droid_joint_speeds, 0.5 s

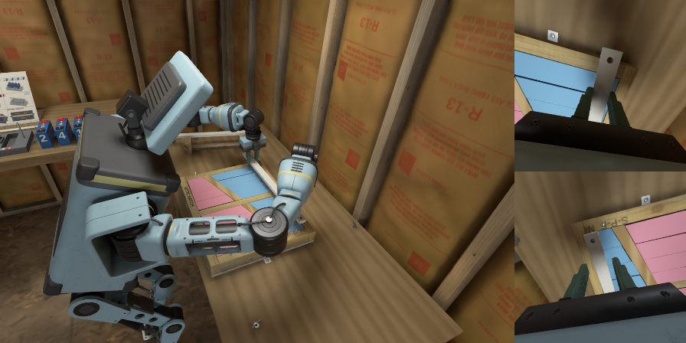R joints 120 27 -81 77 90 -100 -40, 590 -166 142, 0 0 -100, -100 -1 0, 44. L joints 113 34 -79 85 86 -99 -36, 572 197 100, 0 0 -100, 100 6 0, 27. Torso joints 403. Base. Camera 134 -809 843, 34 73 -59, 92 -39 4

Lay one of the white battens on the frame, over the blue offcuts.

[0.00, 0.00, 0.00, 0.00, 0.00, 0.00, 0.00, 0.60, 0.01, -0.15, -0.02, -0.17, -0.02, 0.01, -0.10, 0.83, 0.001, 0.000, 0.000, 0.000]
